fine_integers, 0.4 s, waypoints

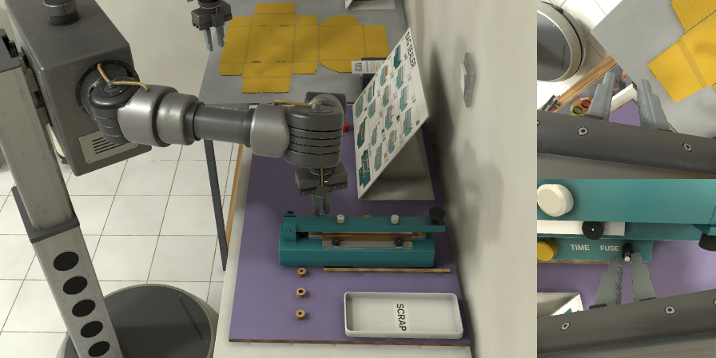R 454 -358 893, 1 2 -100, -96 29 0, 13. L 510 340 985, 0 0 -100, 99 11 0, 28. Base. Camera -142 -1332 1973, 33 69 -65, 88 -47 -6
45395,-35788,89337,-18580,25130,156,1297,50993,34027,98491,20911,23442,40,2835,0,0,0

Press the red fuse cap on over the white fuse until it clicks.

51205,-28673,90411,-15923,26124,797,3298,51002,34059,98474,20907,23437,39,2835,-1,-1,1
